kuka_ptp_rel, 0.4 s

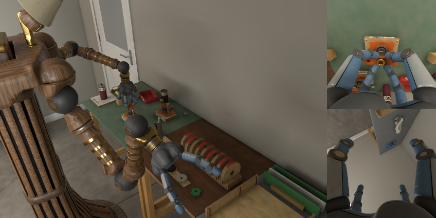R joints 51 31 15 132 -4 -107 -17, 370 -833 431, 37 -73 -57, 39 -44 81, 195, tips 0 -110 179, 109 0 179, 0 109 179, -109 0 179. L joints 68 84 -109 121 75 -76 19, 548 329 134, 1 -2 -100, -81 59 -1, 32, tips 0 27 178, 26 3 177, -3 -24 178, -25 -3 177. Torso joints 424. Base. Camera 14 -1404 1131, 36 78 -51, 89 -46 -7

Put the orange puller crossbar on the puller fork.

L: PTP_REL {A1 -0.01, A2 -0.65, A3 -0.70, A4 -0.50, A5 -0.83, A6 0.36, A7 -0.20}
L: GRIP(16.3)
